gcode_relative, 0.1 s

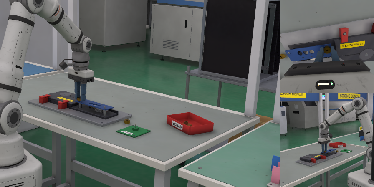R 470 201 67, 0 0 -100, -21 98 0, 23. Camera -448 -1467 592, 57 78 -25, 81 -58 5

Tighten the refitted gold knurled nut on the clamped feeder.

G91 G1 X0.0 Y0.0 Z0.0 A0.0 B-0.2 C-12.1 S12.1
